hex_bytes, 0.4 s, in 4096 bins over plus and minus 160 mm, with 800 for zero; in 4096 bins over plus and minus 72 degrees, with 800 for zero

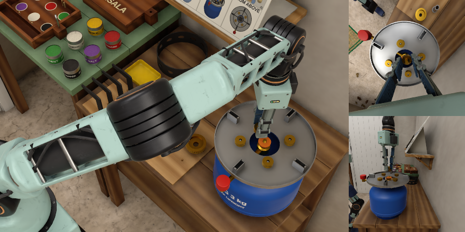R 179 935 620, -1 100 0, -6 0 100, 27. Camera 1214, -2 82 57, 100 2 0

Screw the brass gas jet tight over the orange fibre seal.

7587818E67FF8027AFFFF
